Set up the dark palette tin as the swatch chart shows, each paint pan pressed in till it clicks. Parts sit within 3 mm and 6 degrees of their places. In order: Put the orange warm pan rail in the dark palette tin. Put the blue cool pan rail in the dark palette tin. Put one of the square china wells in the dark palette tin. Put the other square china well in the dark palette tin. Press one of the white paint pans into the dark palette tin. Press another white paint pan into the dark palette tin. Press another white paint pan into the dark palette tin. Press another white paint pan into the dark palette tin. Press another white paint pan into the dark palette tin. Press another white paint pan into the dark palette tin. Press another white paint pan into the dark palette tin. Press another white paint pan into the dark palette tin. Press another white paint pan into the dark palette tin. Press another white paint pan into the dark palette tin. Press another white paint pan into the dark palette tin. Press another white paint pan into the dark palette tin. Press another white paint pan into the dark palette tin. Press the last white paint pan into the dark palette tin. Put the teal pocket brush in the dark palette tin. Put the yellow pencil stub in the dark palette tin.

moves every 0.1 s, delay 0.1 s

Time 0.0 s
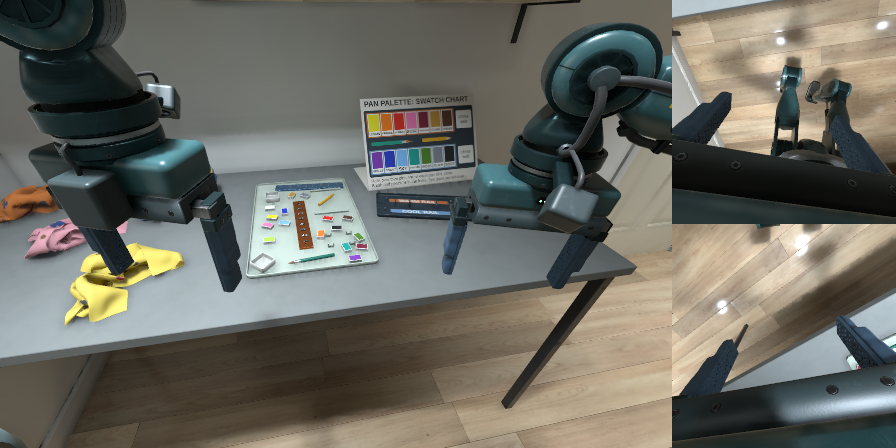C535 R549562313499600500402499520110e612525274 L461551303499600500598501480110e391494275 E511535

hold
E490500
E465501
E432501
E401502
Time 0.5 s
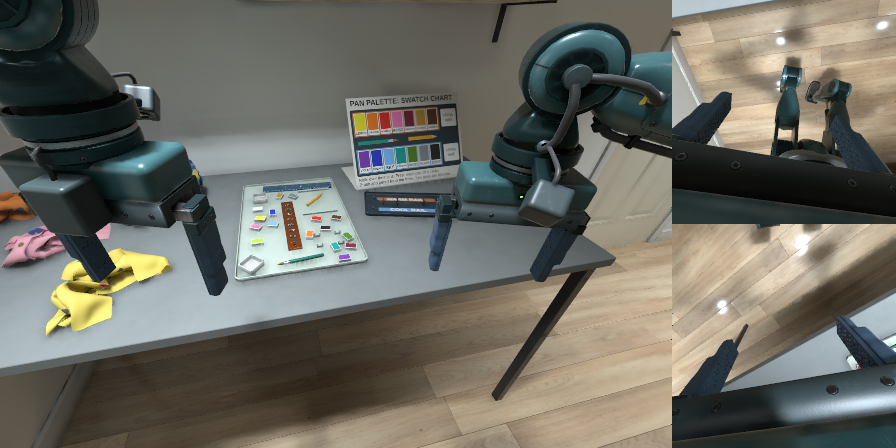C535 R539562318499600500400499509110e606525287 L452551298499600500600501492110e386494262 E504535

E384502
E384502
E402501
E435501
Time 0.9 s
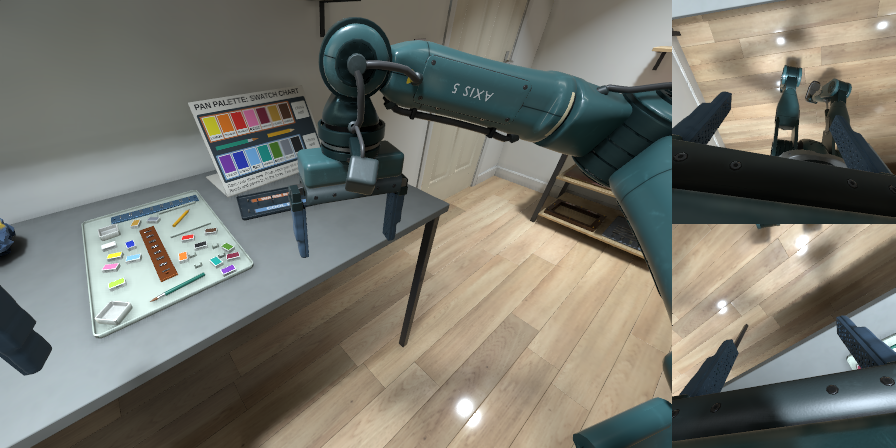C535 R493562326499600500408499462110e567525330 L426551268499600500592501538110e384494206 E477536

hold
hold
hold
hold
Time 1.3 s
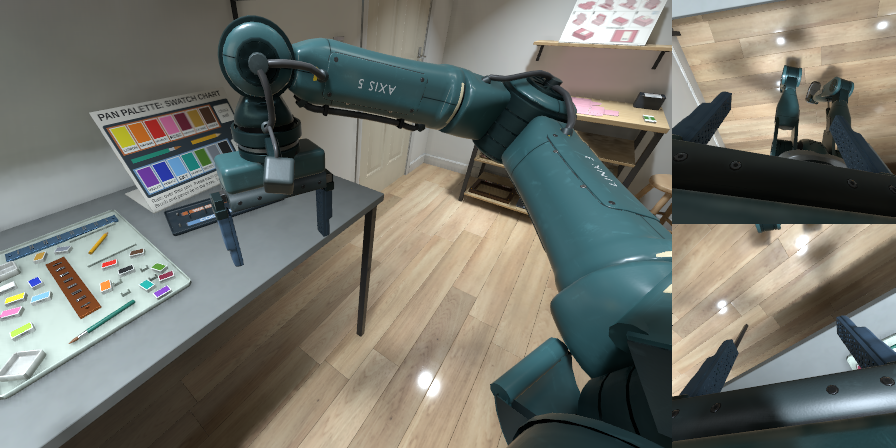C536 R482562325499600500413499451110e555525337 L422551259499600500587501549110e387494193 E470536

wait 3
B504501505
B513504516
B524508529
B535512541
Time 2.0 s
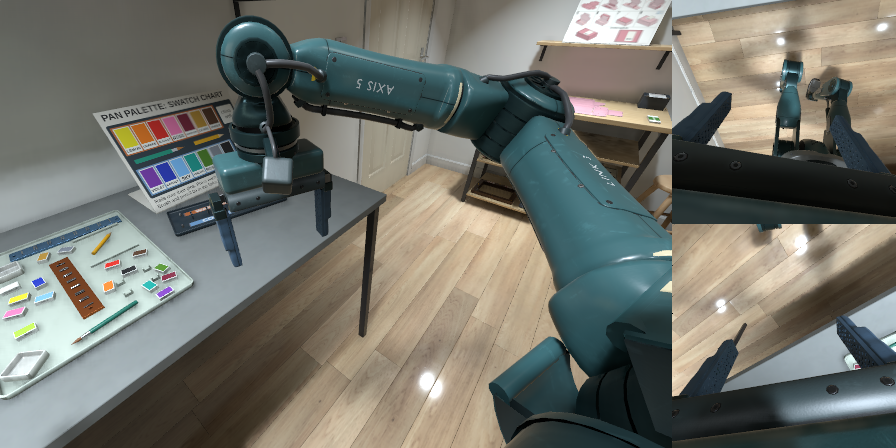C535 R482561325499600500413499451110e551525339 L422551259499600500587501549110e386494192 E470536

B544515552
B551518562
B556521569
B560523574
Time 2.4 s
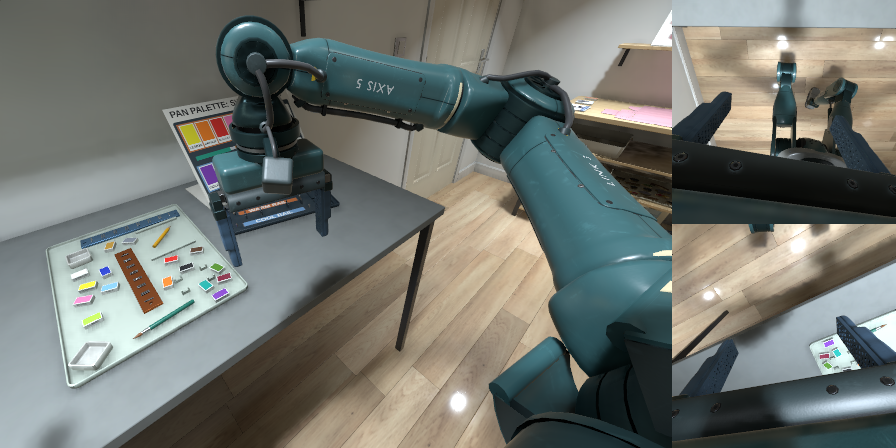C536 R482562325499600500413499451110e549525341 L422551259499600500587501549110e385494192 E470536

B562524576
B563523577
B561523575
B557521570
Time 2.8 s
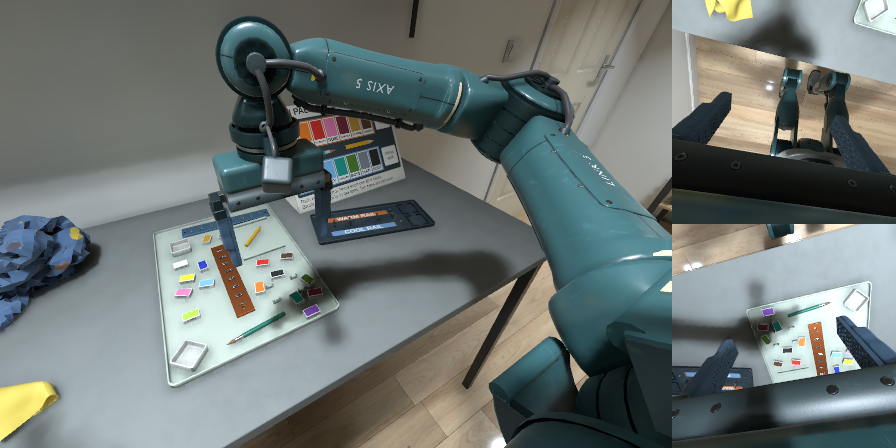C536 R482562325499600500413499451110e549525341 L422551259499600500587501549110e385494192 E470536

B552519563
B545516555
B536513544
B526509532
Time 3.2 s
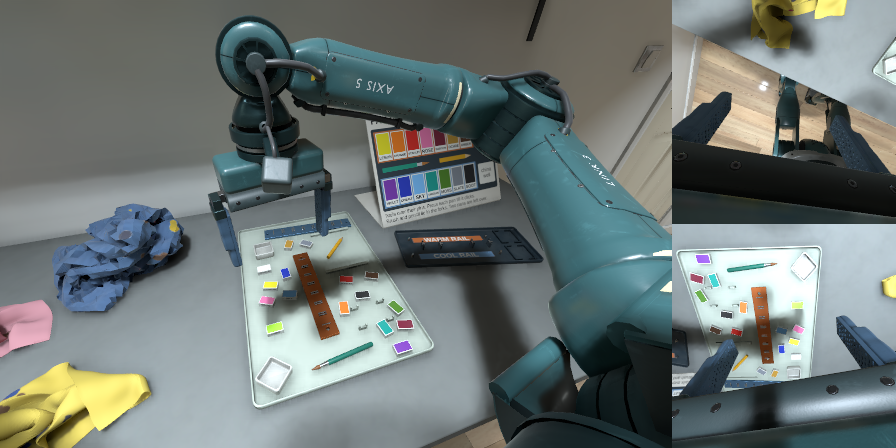C536 R482562325500600500413499451110e552525339 L422551259499600500587501549110e386494192 E470536

B515505519
hold
hold
R507510505500501500460 B500500500
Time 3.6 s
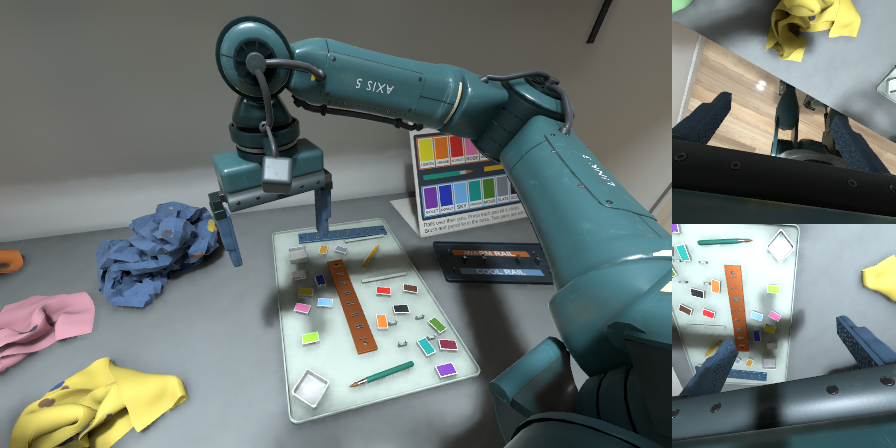C536 R482562325500600500413499451110e555525337 L422551259499600500587501549110e387494193 E470536

R513522512500503500460
R521536520500506500460
R527545525500508500460
R531551528500509500460
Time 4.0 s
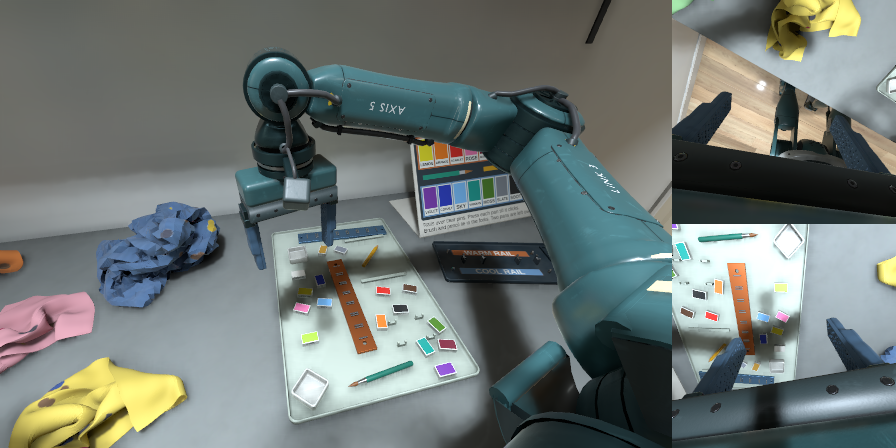C536 R489573331499600500410499457081e565533337 L422551259499600500587501549110e387494193 E470536

R531553530500509500467
R530553529500509500500
R528549526501509500500e526516490
R521541519501507499500e517512493
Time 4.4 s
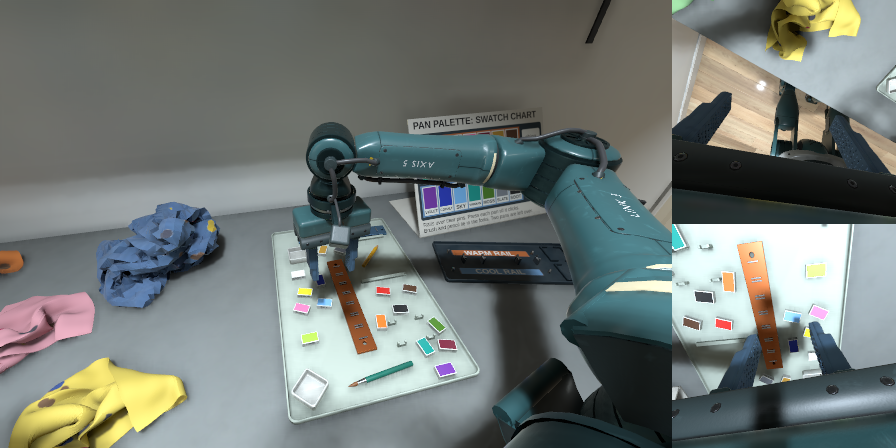C536 R502596343499600500405499469045e578543333 L422551259499600500587501549110e387494193 E470536

R512531511500504500500e509507496
R505517504500502500500e504506498
R502505502e502502499
R500500500
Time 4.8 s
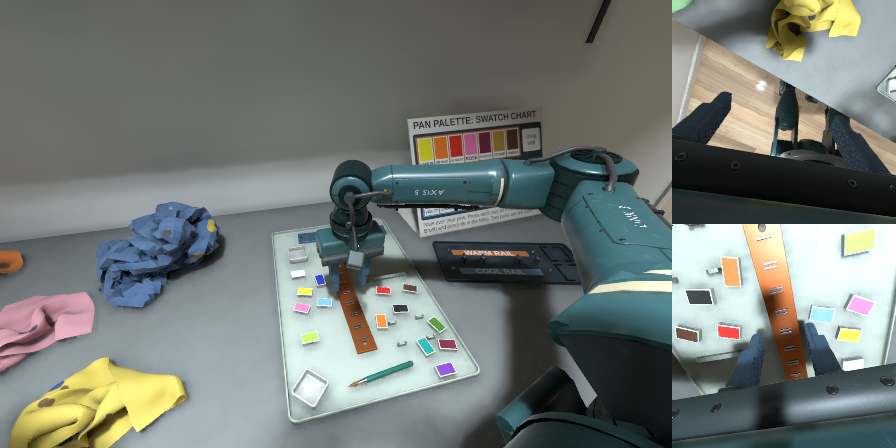C536 R507607347500600500403500475044e580545332 L422551259499600500587501549110e387494193 E470536

hold
hold
hold
R501507499
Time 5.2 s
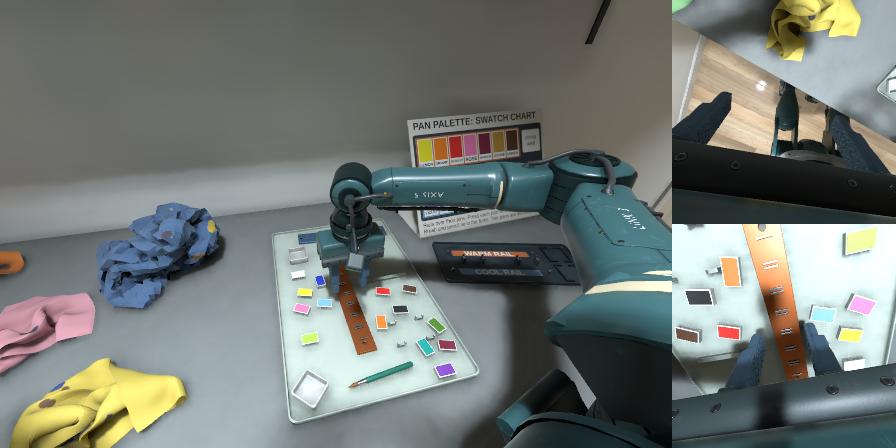C536 R507607348500600500403500475044e580545332 L422551259499600500587501549110e387494193 E470536

R501514498500501500500
R501519499
R501518500500501500500
R500515500
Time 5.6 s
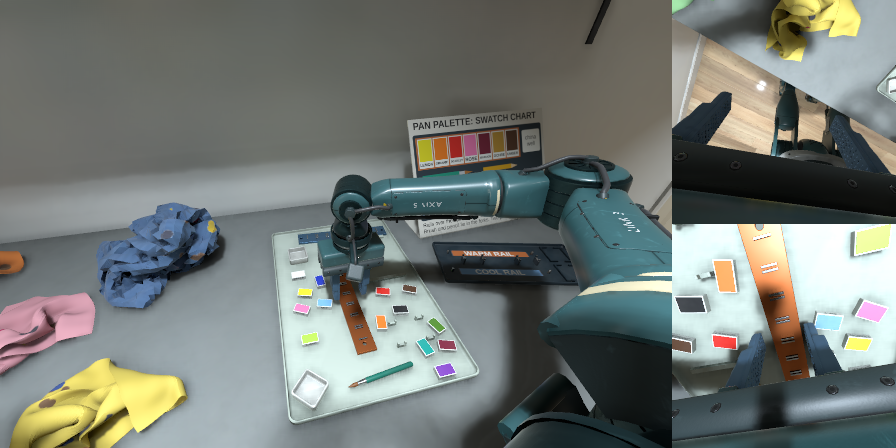C536 R507614347500600500403500476044e580548332 L422551259499600500587501549110e387494193 E470536

R500511500
R500506500
hold
hold
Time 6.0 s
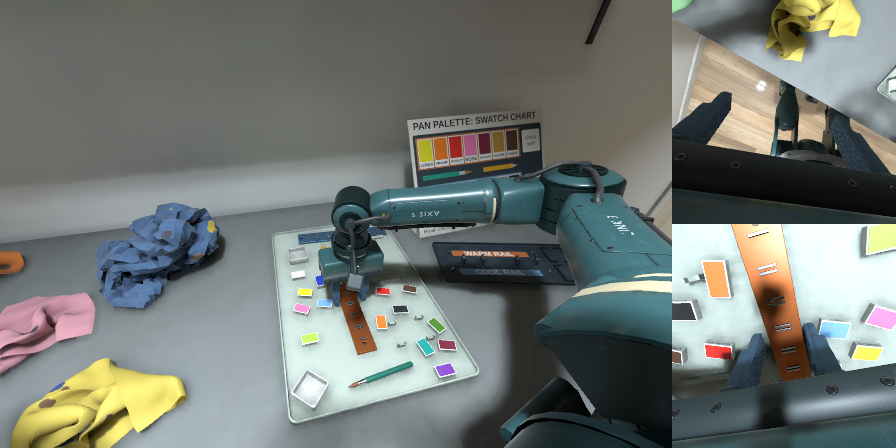C536 R507617347500600500403500476044e580549332 L422551259499600500587501549110e387494193 E470536

R500500500500500500481
hold
hold
hold
hold
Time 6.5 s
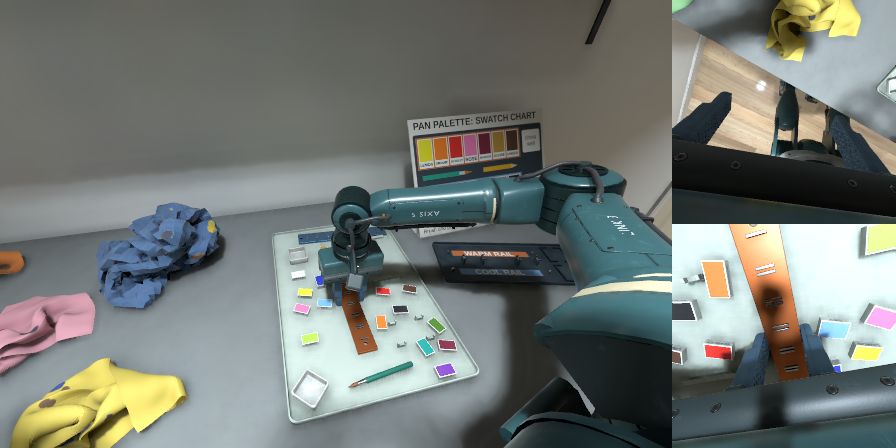C536 R507617347500600500403500476035e580549332 L422551259499600500587501549110e387494193 E470536

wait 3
R500492500
R502483501500501500500
R512476505500507500500
R526475511500515500500
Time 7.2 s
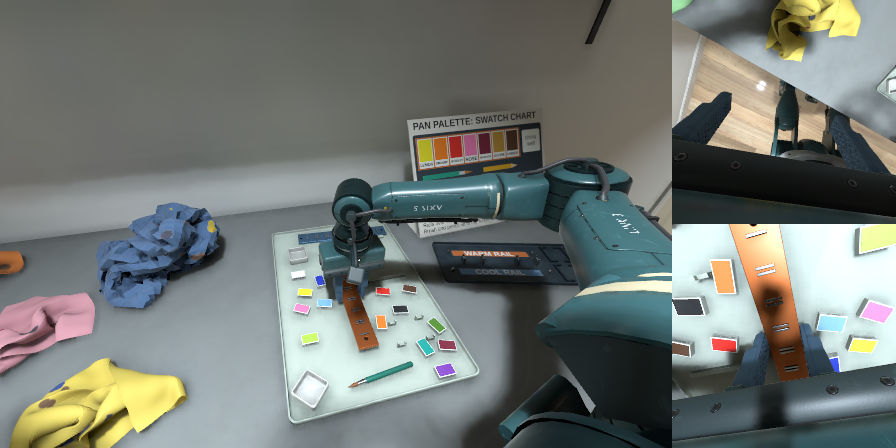C536 R509611348500600500402500480035e582547331 L422551259499600500587501549110e387494193 E470536

R543483518500524500500
R556493523500531500500
R561499525500535500500
R560500525500536500500
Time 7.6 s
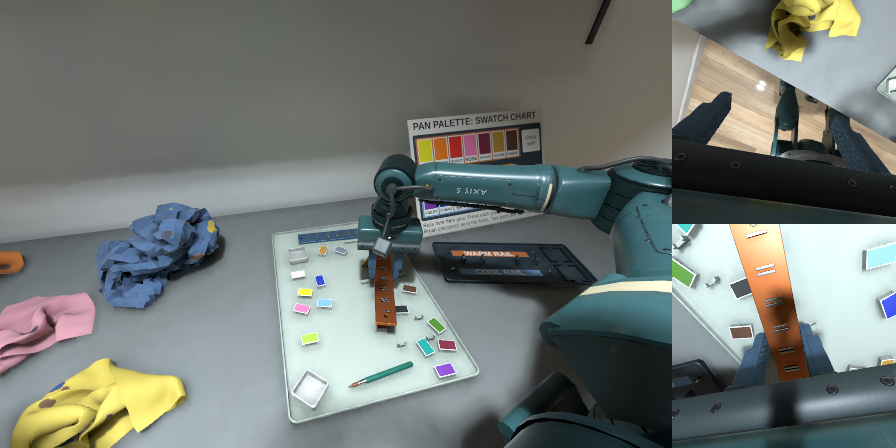C536 R531606357499600500403499523035e597545321 L422551259499600500587501549110e387494193 E470536

R557500525500536499500
R556500524500537499500
R556500523500537499500
R557500524501536500500
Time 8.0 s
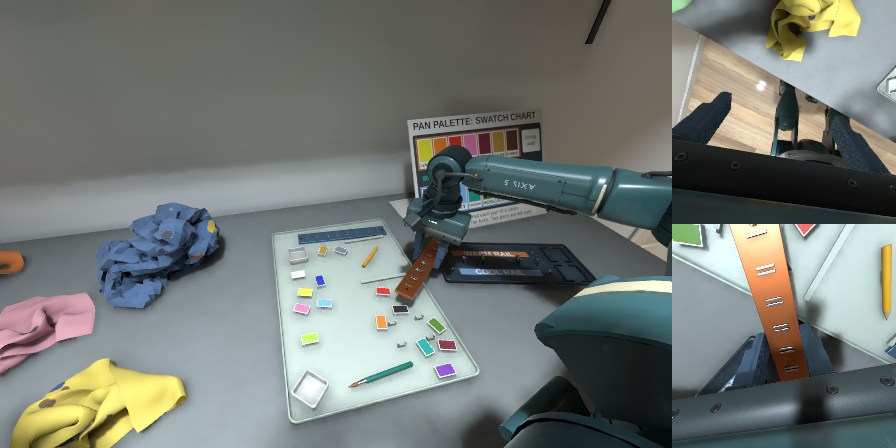C536 R556607367500600499429500570035e606543312 L422551259499600500587501549110e387494193 E470536

R558499525501536500500
R559499525500536499500
R560500525500535499500
R557502524501532499500
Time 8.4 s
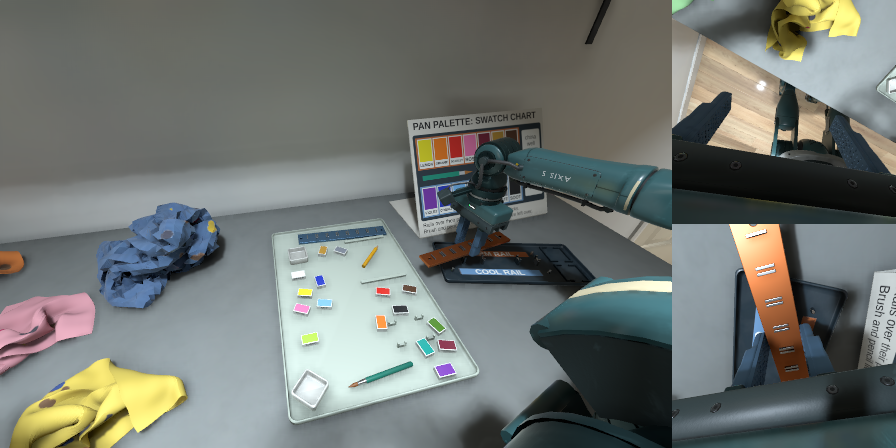C536 R581607377500600499475501597035e609543308 L422551259499600500587501549110e387494193 E470536

R543508519501525499500
R526513512501517499500
R512510505500508500500
R503503501500502500500
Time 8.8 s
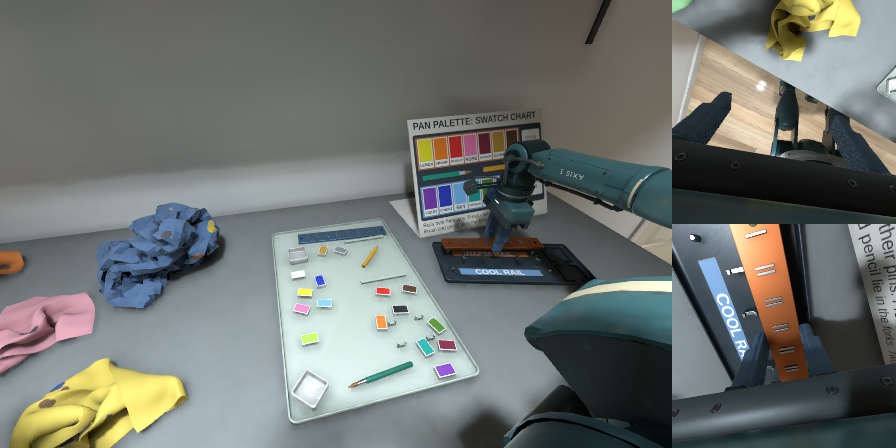C536 R595611383500600500503500600035e608544309 L422551259499600500587501549110e387494193 E470536

R499500500
hold
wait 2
R500501499
R500502498500501500500
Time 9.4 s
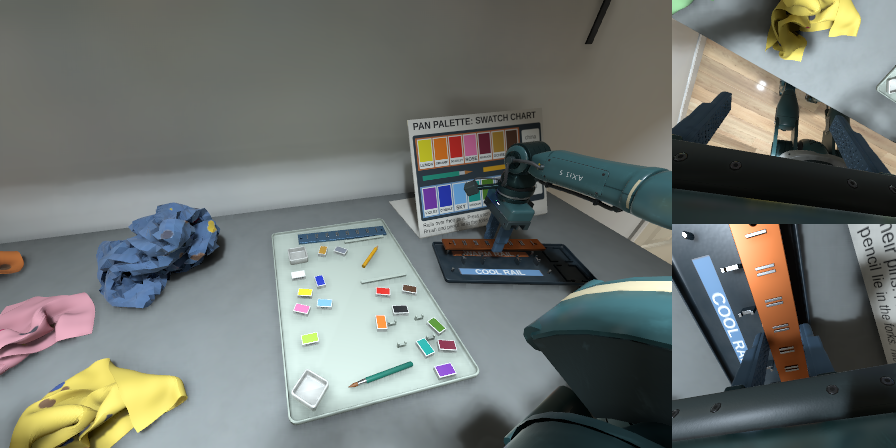C536 R595611383500600500502500600035e608544310 L422551259499600500587501549110e387494193 E470536

R501504497500502500500
R501504498
R500504499
R500504500
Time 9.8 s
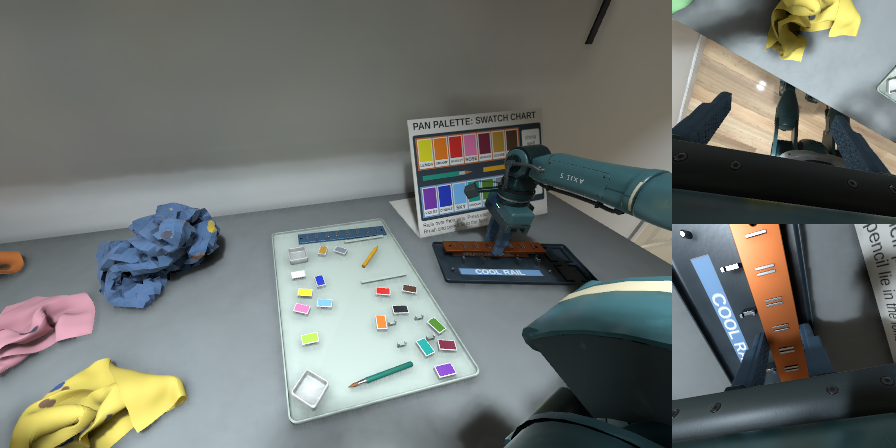C536 R595613382500600500504500600035e608544309 L422551259499600500587501549110e387494193 E470536

R500505500
R500505500
R500505500
R500505500
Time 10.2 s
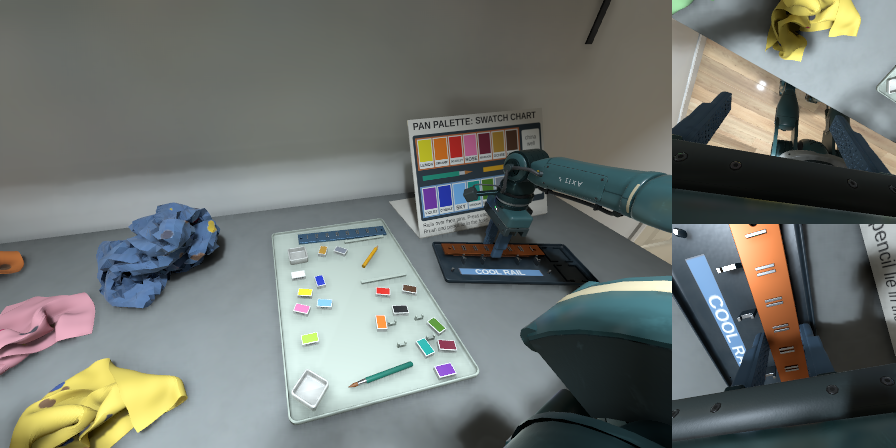C536 R595615382500600500504500600035e608544309 L422551259499600500587501549110e387494193 E470536

R500505500
R500504500
R500504500
R500505500
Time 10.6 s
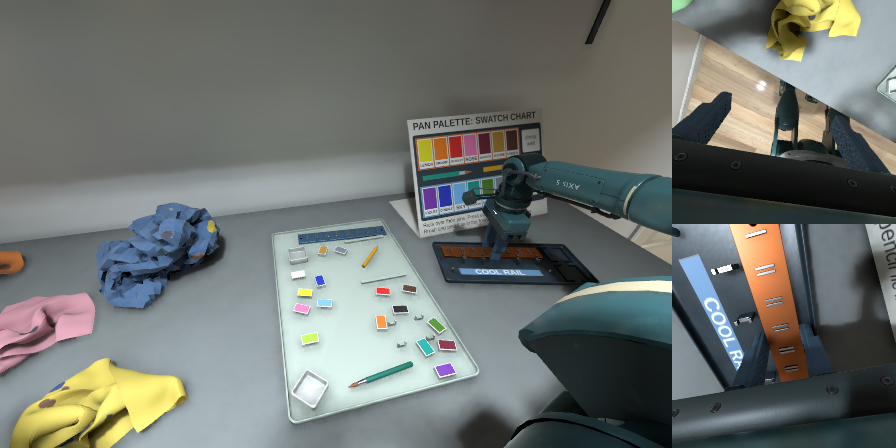C536 R595617382500600500504500600035e608545310 L422551259499600500587501549110e387494193 E470536

R500505500
R500506500
hold
R500501500500500500500
hold
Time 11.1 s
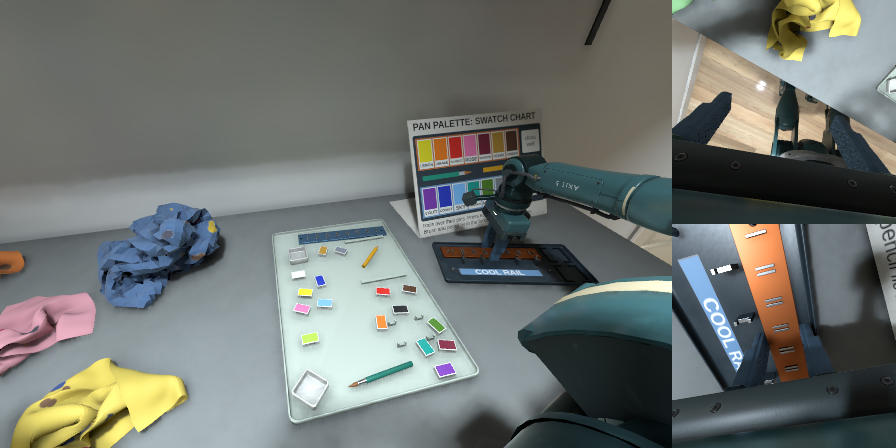C535 R595617382499600500504500600035e608545310 L422551259499600500587501549110e387494193 E470536

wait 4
R500500500
hold
hold
hold
R500500500500500500510
R500500500500500500508
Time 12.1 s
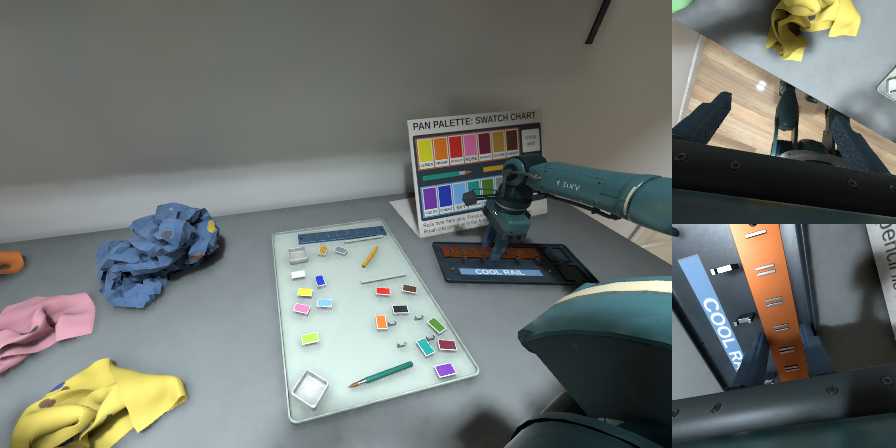C536 R595617382499600500504500600035e608545310 L422551259499600500587501549110e387494193 E470536

hold
hold
R500499500
R500492500
R498485500
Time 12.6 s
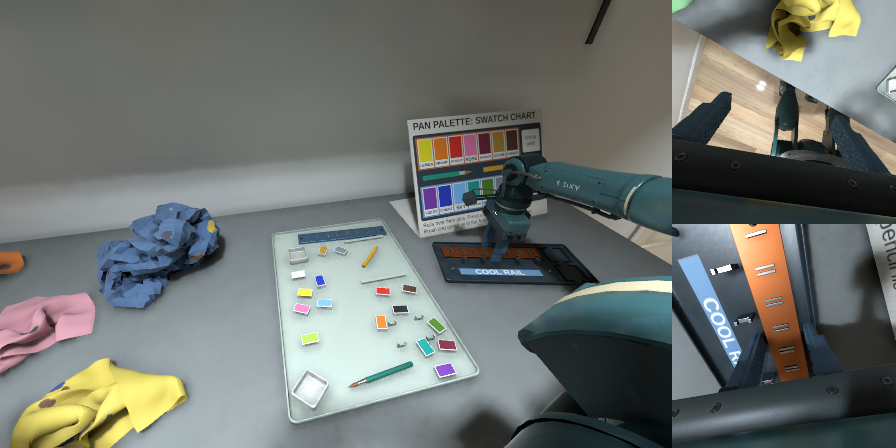C536 R595617382500600500504500600043e608545309 L422551259499600500587501549110e387494193 E470536

R487480499
R473479498500498499500
R456486498500497499500
R443494499500496500500
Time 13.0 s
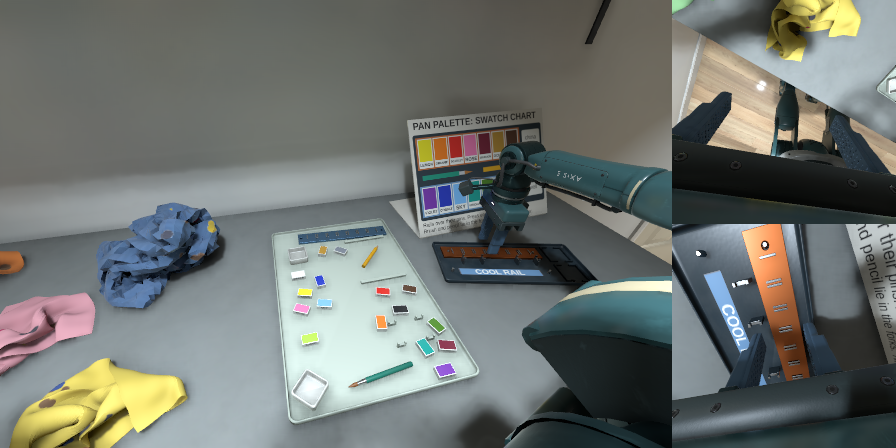C536 R587608382500600501502499600043e607544310 L422551259499600500587501549110e387494193 E470536

R437499502499496500500
R437500506500496500500
R437500508500495500500
R438500510500495500500
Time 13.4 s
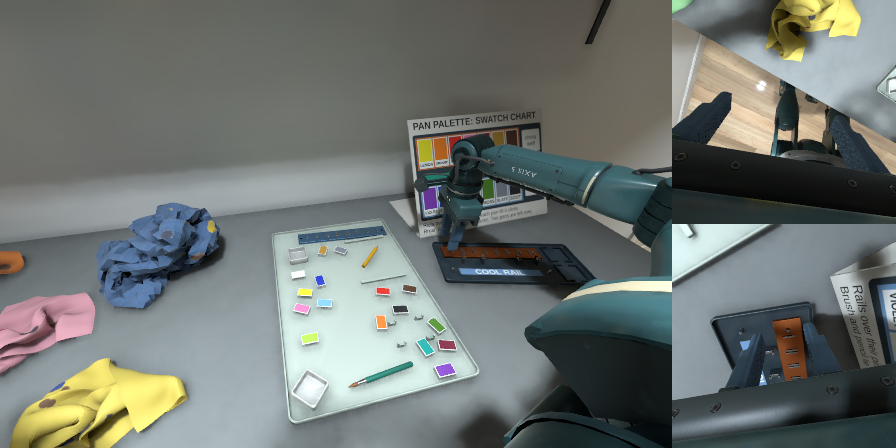C536 R560608383500600500496500600043e597547320 L422551259499600500587501549110e387494193 E470536

R439500513500495501500e461502528
R439500515500495501500e456502527
R439500517501496500500
R440500518501496500500
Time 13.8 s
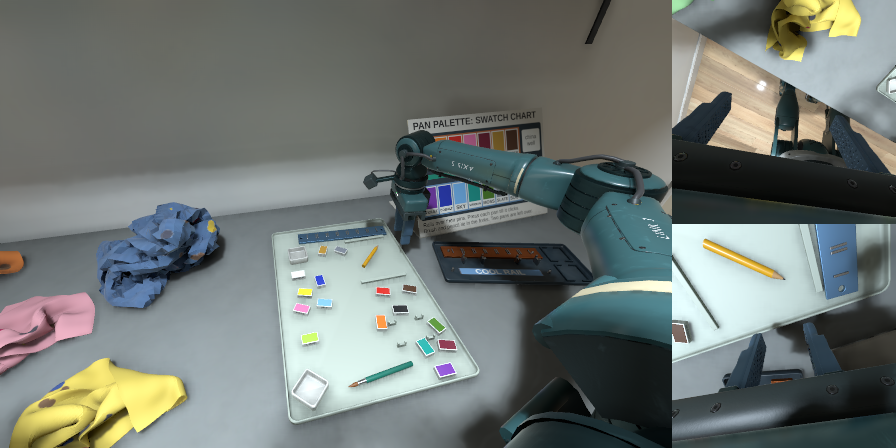C536 R534607389500600500489500599043e579548332 L422551259499600500587501549110e387494193 E470536

R442499521500496500500
R446500522500496500500
R458500519501497500500
R471500515501498500500
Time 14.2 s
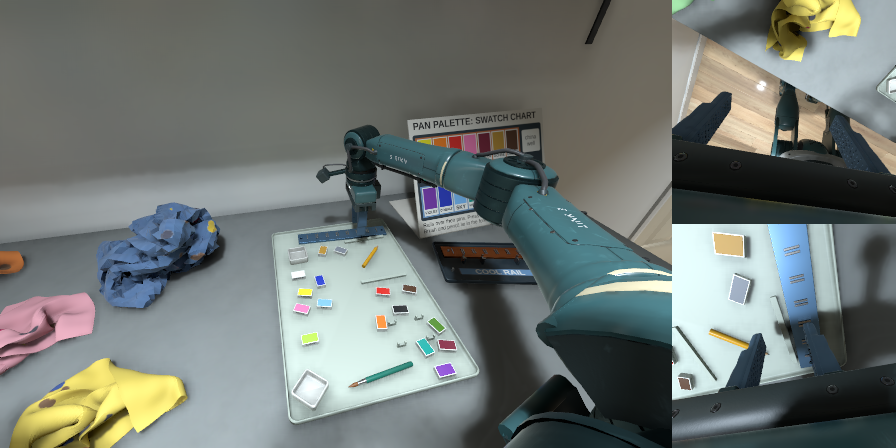C536 R510608398500600499483501599043e553549339 L422551259499600500587501549110e387494193 E470536

R486500508
hold
R501500501
hold
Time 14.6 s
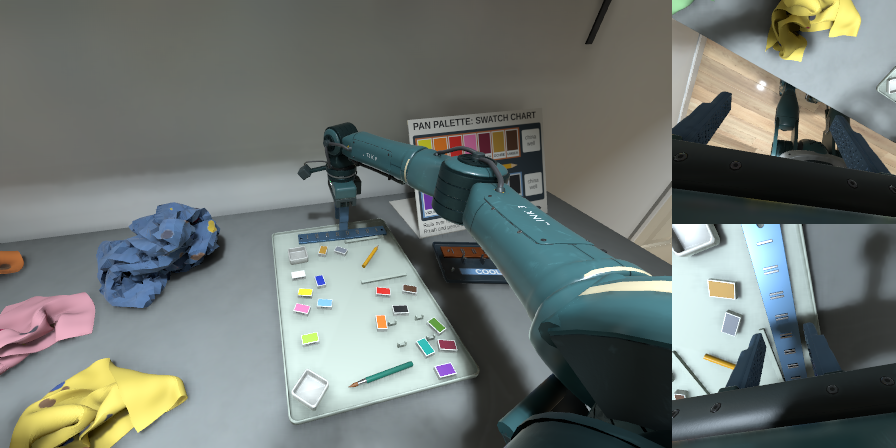C536 R504608401500600500482500598043e547549339 L422551259499600500587501549110e387494193 E470536

hold
R496506499500500500503
R493513498500501500500
R493518498500502500500
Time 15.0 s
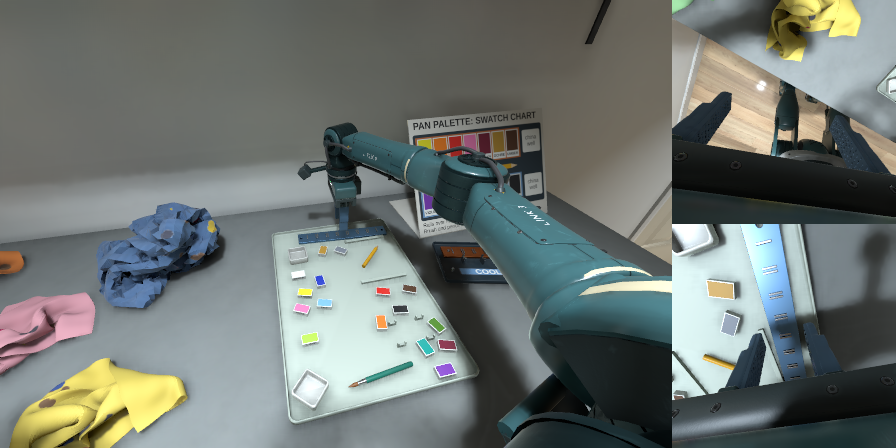C536 R503609400500600500482500598046e546550339 L422551259499600500587501549110e387494193 E470536

R496519499
R499516500
R499512500
R499506500
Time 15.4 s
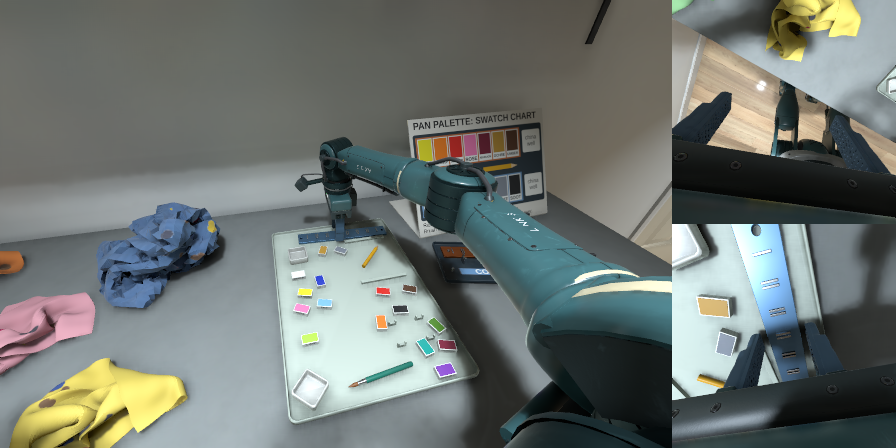C536 R502616400500600500484500599046e544553338 L422551259499600500587501549110e387494193 E470536

hold
hold
R500500500500500500479
hold
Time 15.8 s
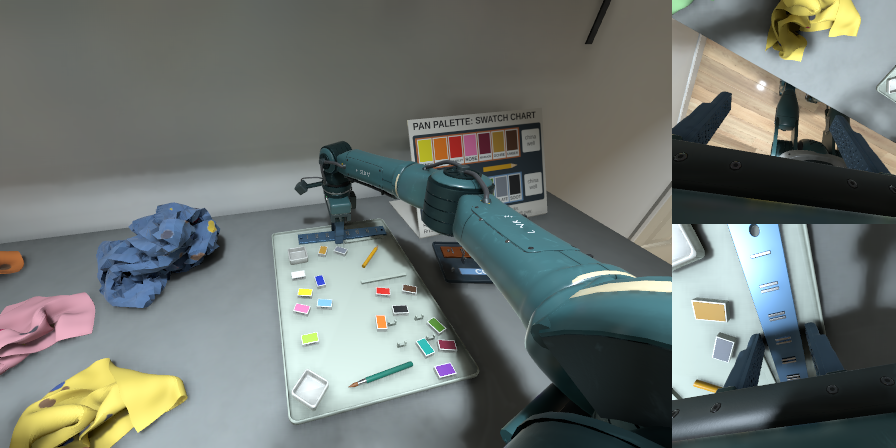C536 R502617400500600500484500599045e544553338 L422551259499600500587501549110e387494193 E470536

hold
hold
hold
hold
R500492500
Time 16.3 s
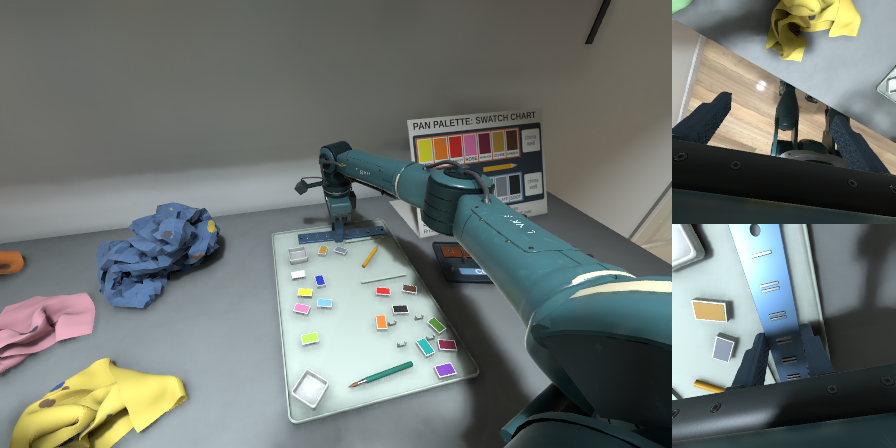C536 R502617400500600500484500599035e544553338 L422551259499600500587501549110e387494193 E470536

R502483499
R511476493500501500500
R523475484500502500500
R539483474500503500500
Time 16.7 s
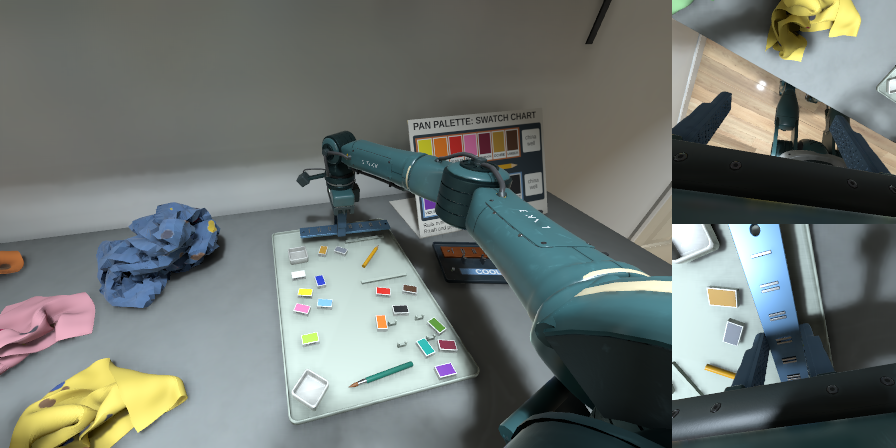C536 R506609397500600500485500599035e554550338 L422551259499600500587501549110e387494193 E470536

R551493468500503501500
R558499467499504500500
R561500469498504500500
R562500472499504500500
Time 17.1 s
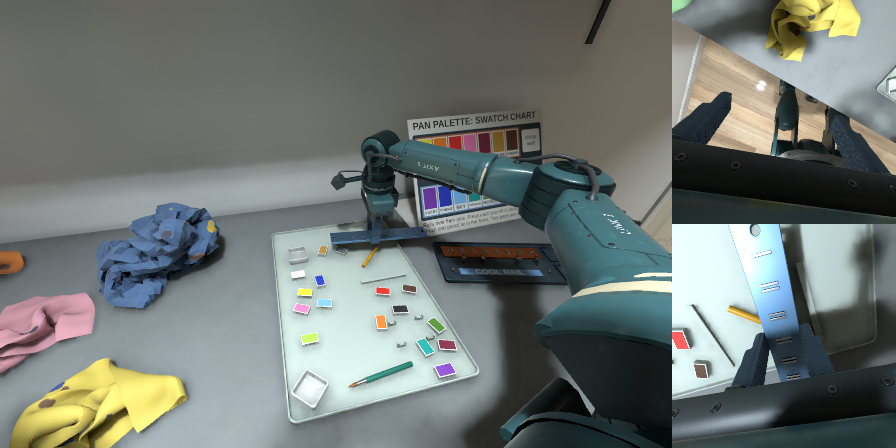C536 R529607384500600501491499600035e583548330 L422551259499600500587501549110e387494193 E470536

R563500474499504500500
R563500476499505500500
R564500478499505500500
R564500481499504500500
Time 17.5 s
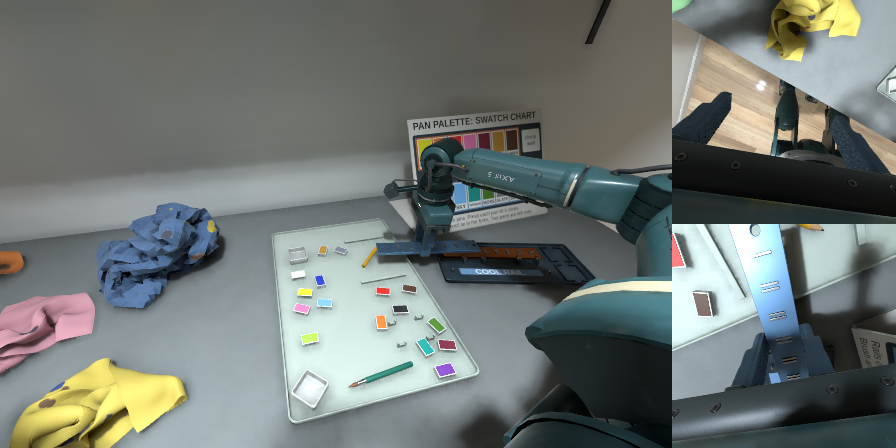C536 R556607373500600500497500600035e604545314 L422551259499600500587501549110e387494193 E470536

R565500484499504500500
R564501487500504500500
R560503491500503499500
R546509495500502499500
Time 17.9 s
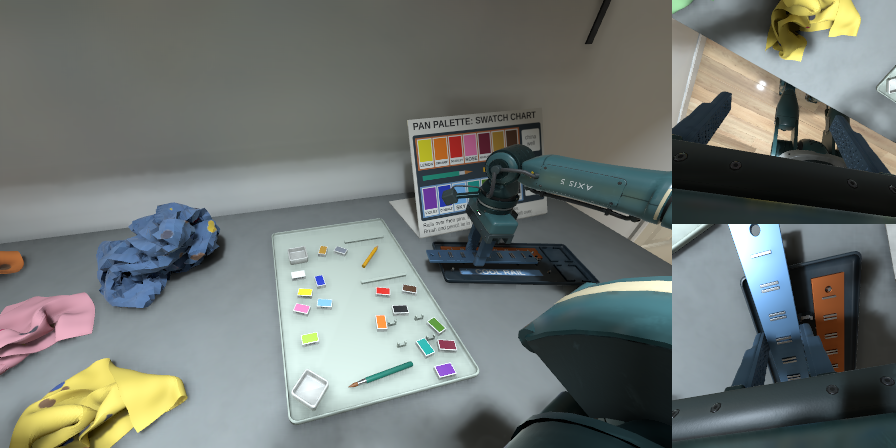C536 R583608367499600500503500600035e615541300 L422551259499600500587501549110e387494193 E470536

R528513497500502500500
R512509499
R504503500
hold
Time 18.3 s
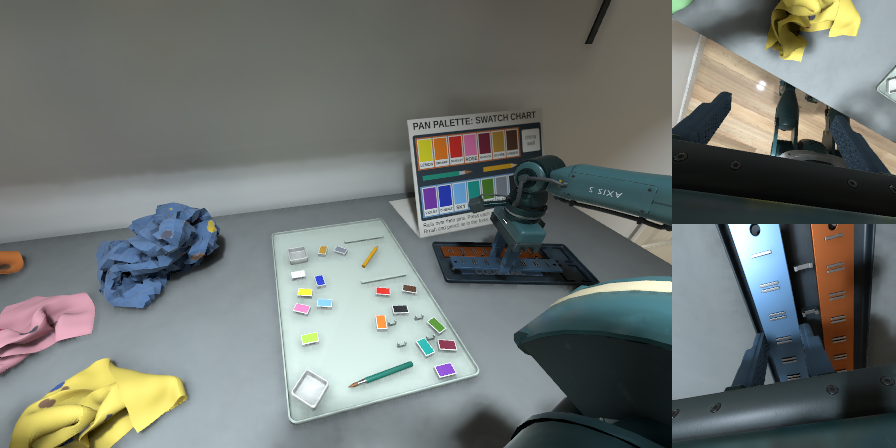C536 R591612367499600500504500600035e616540297 L422551259499600500587501549110e387494193 E470536

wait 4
R499500500
hold
hold
R500499500
hold
R500500500
R501503500
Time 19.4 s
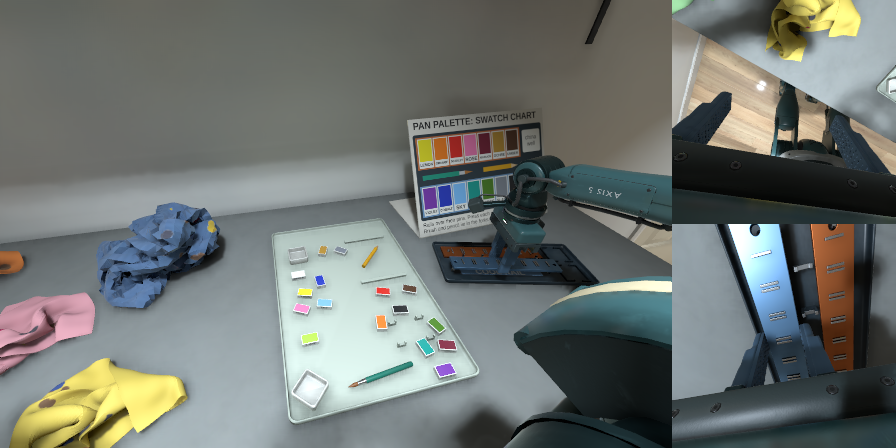C536 R591612367499600500504500600035e616540297 L422551259499600500587501549110e387494193 E470536

R501505500
R500505501
R500505501
R500505500
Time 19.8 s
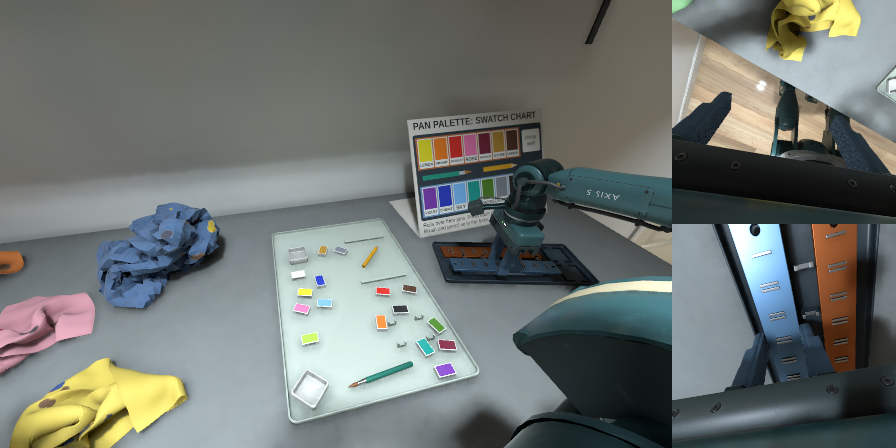C536 R591614367499600500504500600035e616540298 L422551259499600500587501549110e387494193 E470536

R500505500
R500505500
R500505500
R500506500
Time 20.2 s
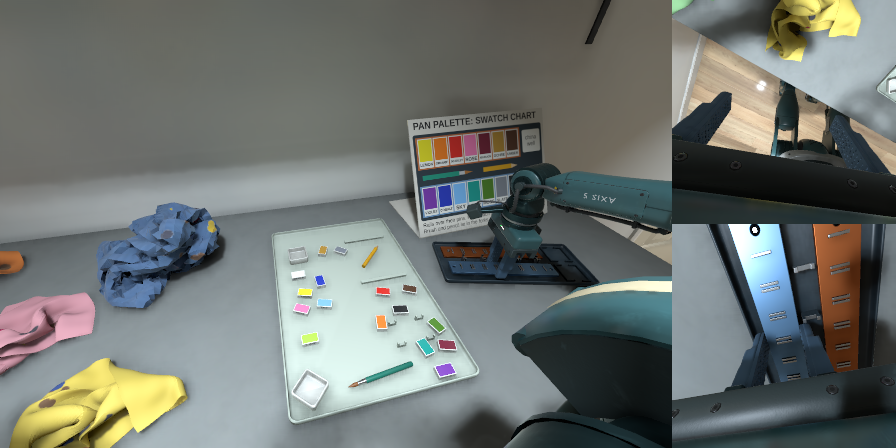C536 R591616367499600500504500600035e615540298 L422551259499600500587501549110e387494193 E470536

R500505500
R500505500
R500505500
hold
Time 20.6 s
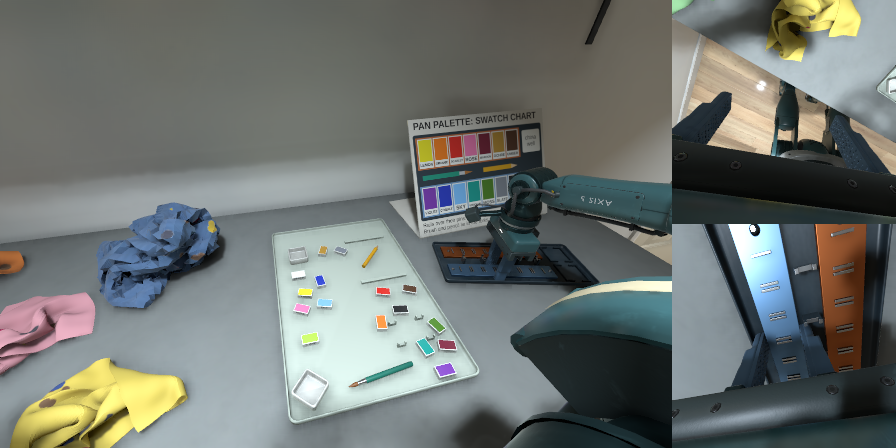C535 R591617367500600500504500600035e615541299 L422551259499600500587501549110e387494193 E470536

hold
R500501500500500500500
hold
hold
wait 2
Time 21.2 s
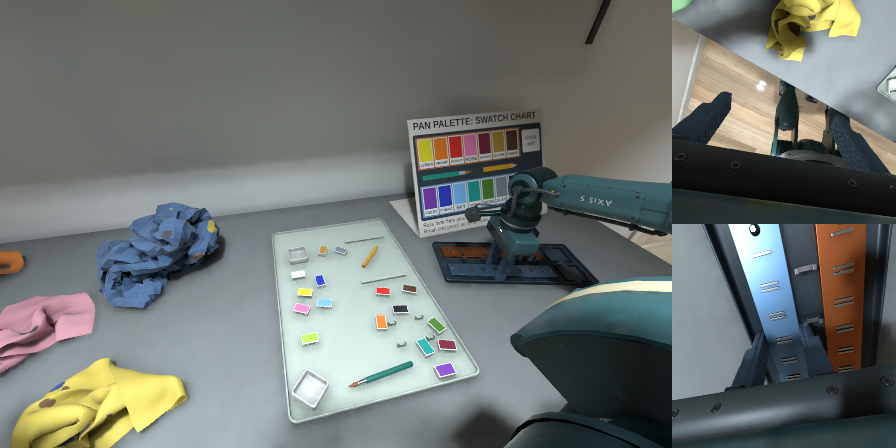C536 R591617367500600500504500600035e615540299 L422551259499600500587501549110e387494193 E470536

hold
R500500500
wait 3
R500500500500500500510
R500500500500500500508
hold
hold
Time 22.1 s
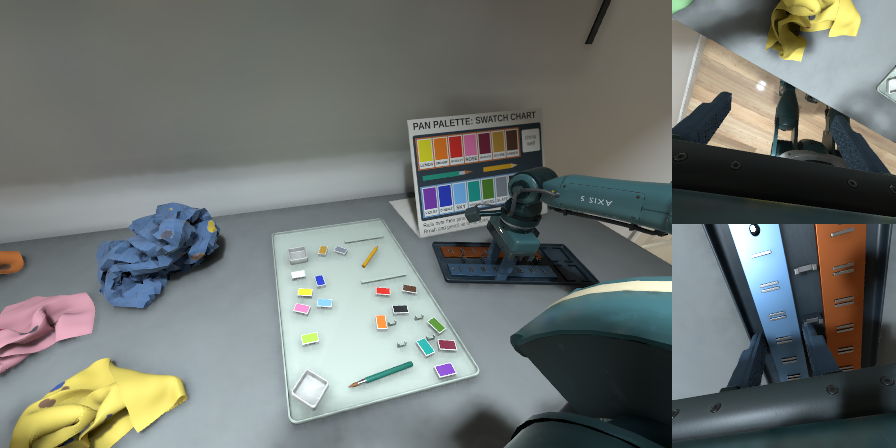C536 R591617367500600500504500600043e615540299 L422551259499600500587501549110e387494193 E470536

R500497500
R500490500
R496483497
R487478491500502500500
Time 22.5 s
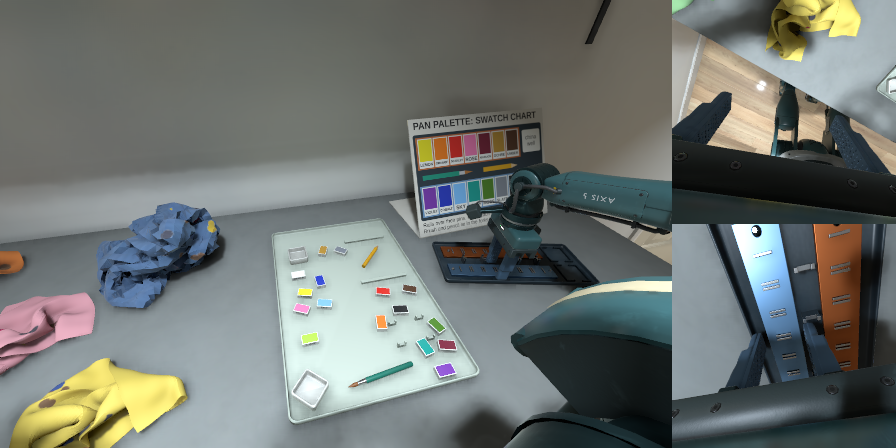C536 R590613367500600500504500600043e616540298 L422551259499600500587501549110e387494193 E470536

R474480483500503500500
R460488474500505500500
R451496468499506500511
R448500465499506500500
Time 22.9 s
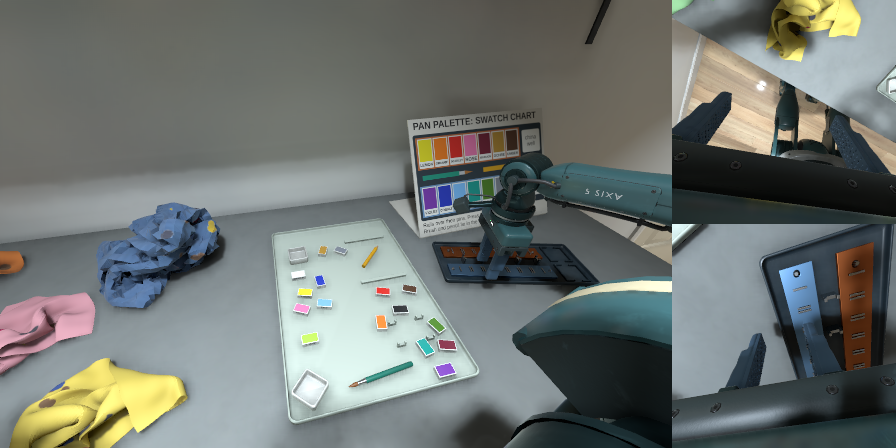C536 R575608357500600500511500599049e617539295 L422551259499600500587501549110e387494193 E470536

R448501465500507500500
R447501465500507500500
R447500466500507501500
R447500466499507501500
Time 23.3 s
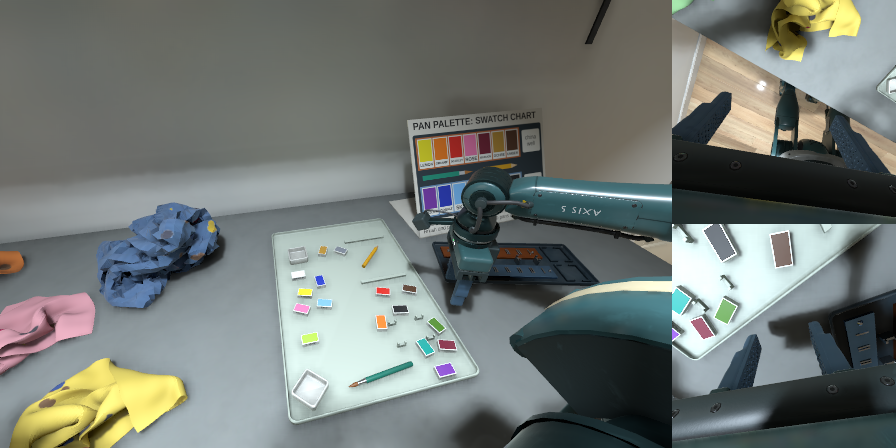C536 R552608342500600501521499598054e614541301 L422551259499600500587501549110e387494193 E470536

R448500466499508500500
R447500466500508500500
R448500466500508500500e467515537
R448500466500508500500
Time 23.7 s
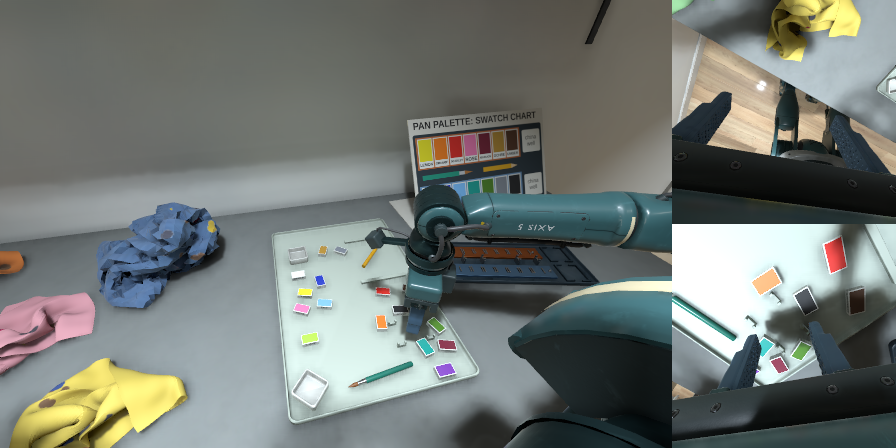C536 R529608327500600500532500595054e603547315 L422551259499600500587501549110e387494193 E470536

R447500466500507500500
R447501465500507501500
R448500466500507501500
R450500467500507500500e434515526
